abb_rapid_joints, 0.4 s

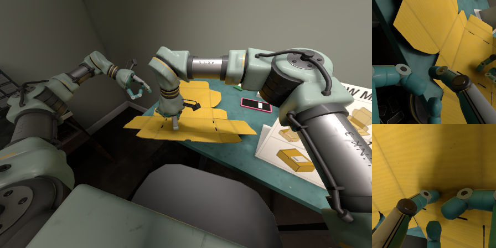R joints 103 -12 -94 82 -113 101 94, 419 177 56, 8 2 -100, -85 52 -6, 9, tips 0 0 147, 16 9 108, -16 9 108. L joints 79 61 -75 60 -71 101 -124, 555 364 79, 14 -84 -52, -5 -54 84, 9, tips 0 0 147, 16 -9 108, -17 -9 108. Torso joints 249. Base. Head 17 49. Camera 100 27 442, 63 19 -76, 30 -96 0
T_ROB_R: MoveAbsJ [103.2,-12.2,-94.3,82.3,-112.6,100.9,93.8], vmax, fine, tool0;
T_ROB_R: g_MoveTo 9.1;
T_ROB_R: Set_thumb [0.0,0.4,146.8];
T_ROB_R: Set_index [16.1,9.2,108.3];
T_ROB_R: Set_middle [-16.2,9.2,108.2];
T_ROB_L: MoveAbsJ [78.8,60.9,-74.8,60.1,-71.0,101.4,-124.0], vmax, fine, tool0;
T_ROB_L: g_MoveTo 9.5;
T_ROB_L: Set_thumb [0.0,-0.4,146.9];
T_ROB_L: Set_index [16.4,-9.0,108.0];
T_ROB_L: Set_middle [-16.7,-9.3,107.9];
Set_torso [249.4];
Set_base [0.0,0.0,0.0];
Set_head [17.2,48.8];

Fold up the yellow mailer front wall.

T_ROB_R: MoveAbsJ [101.6,-9.9,-99.9,106.7,-136.6,93.8,123.8], vmax, fine, tool0;
T_ROB_R: Set_thumb [0.0,0.0,147.1];
T_ROB_R: Set_index [16.2,9.3,108.2];
T_ROB_R: Set_middle [-16.3,9.3,108.2];
T_ROB_L: MoveAbsJ [68.5,55.5,-70.5,45.4,-59.1,105.4,-134.5], vmax, fine, tool0;
T_ROB_L: g_MoveTo 9.4;
T_ROB_L: Set_index [16.5,-9.1,108.0];
T_ROB_L: Set_middle [-16.8,-9.3,107.8];
Set_base [-0.2,-0.1,0.0];
